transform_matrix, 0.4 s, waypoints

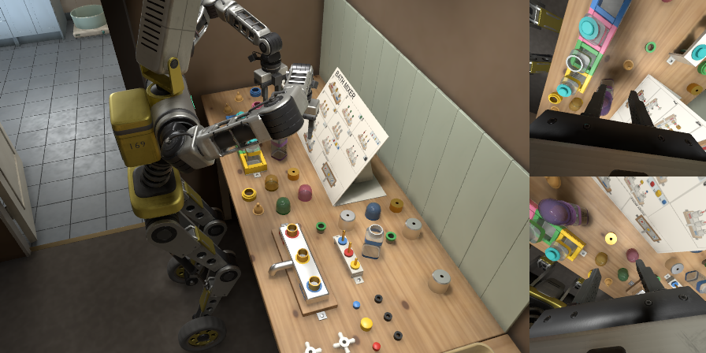R 420 -100 221, 0 0 -100, 82 -58 0, 62. L 402 135 204, 0 -1 -100, 95 31 0, 40. Base. Camera 24 -1117 1076, 19 70 -69, 96 -29 -3
right matrix: 0.579 0.815 -0.003 0.420 0.815 -0.579 -0.002 -0.100 -0.004 -0.001 -1.000 0.221; gripper: 0.062
left matrix: -0.307 0.952 -0.002 0.402 0.952 0.307 -0.008 0.135 -0.006 -0.005 -1.000 0.204; gripper: 0.040
base: 0.000 0.000 0.000

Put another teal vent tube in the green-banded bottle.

right matrix: 0.579 0.815 -0.003 0.420 0.815 -0.579 -0.002 -0.100 -0.004 -0.001 -1.000 0.222
left matrix: -0.306 0.952 0.001 0.503 0.952 0.306 -0.002 0.239 -0.002 0.000 -1.000 0.190
